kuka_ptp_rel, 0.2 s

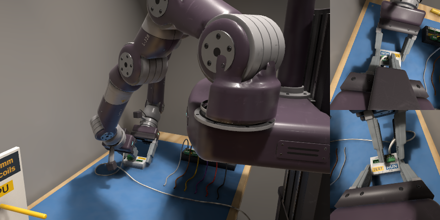R joints 40 69 34 71 54 50 6, 357 -258 19, 11 73 -68, 99 -14 0, 74. L joints -38 62 64 18 81 40 -129, 379 -239 48, -11 -72 -68, -99 14 0, 30. Torso joints 880. Base. Camera 87 665 493, 18 -94 -29, -98 -19 2

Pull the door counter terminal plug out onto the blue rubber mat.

R: PTP_REL {A1 0.02, A2 -0.02, A3 0.01, A4 -0.01, A5 0.00, A6 -0.01, A7 -0.08}
R: GRIP(64.4)
L: PTP_REL {A1 -0.52, A2 1.54, A3 -1.48, A4 -0.45, A5 -0.14, A6 -0.23, A7 0.74}
L: GRIP(29.2)
